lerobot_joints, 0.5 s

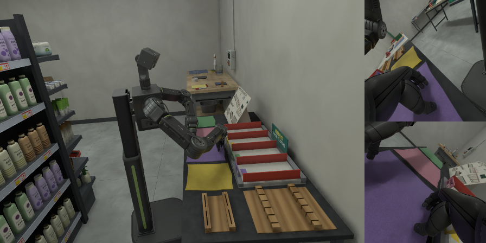R joints 41 42 -61 99 74 -55 -32, 469 -100 22, 0 0 -100, 28 96 0, 40, tips 13 13 104, 18 65 106, 3 66 105, -10 66 102, -23 68 92. L joints 72 25 -112 115 70 -35 -13, 293 -49 20, 0 0 -100, 28 96 0, 40, tips 12 -13 105, 18 -66 106, 3 -66 105, -11 -66 102, -23 -67 92. Torso joints 745. Base. Camera 12 -1411 782, 16 92 -37, 97 -21 -10
{"right_j1.pos": 41.2, "right_j2.pos": 42.3, "right_j3.pos": -61.1, "right_j4.pos": 99.2, "right_j5.pos": 73.8, "right_j6.pos": -55.1, "right_j7.pos": -31.8, "right_grip.pos": 49, "right_thumb_x.pos": 12.7, "right_thumb_y.pos": 13.3, "right_thumb_z.pos": 104.4, "right_index_x.pos": 17.7, "right_index_y.pos": 65.2, "right_index_z.pos": 105.6, "right_middle_x.pos": 3.4, "right_middle_y.pos": 65.6, "right_middle_z.pos": 105.1, "right_ring_x.pos": -10.4, "right_ring_y.pos": 66.5, "right_ring_z.pos": 102.3, "right_little_x.pos": -23.1, "right_little_y.pos": 68.0, "right_little_z.pos": 91.8, "left_j1.pos": 72.4, "left_j2.pos": 24.8, "left_j3.pos": -112.1, "left_j4.pos": 115.0, "left_j5.pos": 70.1, "left_j6.pos": -35.0, "left_j7.pos": -13.3, "left_grip.pos": 50, "left_thumb_x.pos": 12.2, "left_thumb_y.pos": -12.8, "left_thumb_z.pos": 104.8, "left_index_x.pos": 17.9, "left_index_y.pos": -65.8, "left_index_z.pos": 105.7, "left_middle_x.pos": 3.3, "left_middle_y.pos": -65.7, "left_middle_z.pos": 105.2, "left_ring_x.pos": -10.7, "left_ring_y.pos": -65.9, "left_ring_z.pos": 101.8, "left_little_x.pos": -23.4, "left_little_y.pos": -67.4, "left_little_z.pos": 91.7, "t1.pos": 745.3, "forward.pos": 0.0, "left.pos": 0.0, "turn_left.pos": 0.0}

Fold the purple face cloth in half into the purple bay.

{"right_j1.pos": 41.1, "right_j2.pos": 42.1, "right_j3.pos": -61.2, "right_j4.pos": 99.1, "right_j5.pos": 73.5, "right_j6.pos": -54.9, "right_j7.pos": -31.7, "right_grip.pos": 50, "right_thumb_x.pos": 12.8, "right_thumb_y.pos": 12.7, "right_thumb_z.pos": 104.5, "right_index_x.pos": 17.6, "right_index_y.pos": 65.4, "right_index_z.pos": 105.6, "right_middle_x.pos": 3.4, "right_middle_y.pos": 66.0, "right_middle_z.pos": 105.3, "right_ring_x.pos": -10.5, "right_ring_y.pos": 67.0, "right_ring_z.pos": 102.2, "right_little_x.pos": -23.0, "right_little_y.pos": 67.5, "right_little_z.pos": 91.8, "left_j1.pos": 72.2, "left_j2.pos": 24.9, "left_j3.pos": -112.0, "left_j4.pos": 115.2, "left_j5.pos": 69.5, "left_j6.pos": -35.1, "left_j7.pos": -12.6, "left_grip.pos": 50, "left_thumb_x.pos": 12.4, "left_thumb_y.pos": -12.5, "left_thumb_z.pos": 104.8, "left_index_x.pos": 17.9, "left_index_y.pos": -65.8, "left_index_z.pos": 105.7, "left_middle_x.pos": 3.3, "left_middle_y.pos": -65.8, "left_middle_z.pos": 105.2, "left_ring_x.pos": -10.6, "left_ring_y.pos": -65.9, "left_ring_z.pos": 101.8, "left_little_x.pos": -23.4, "left_little_y.pos": -67.8, "left_little_z.pos": 91.6, "t1.pos": 745.3, "forward.pos": 0.0, "left.pos": 0.1, "turn_left.pos": 0.0}
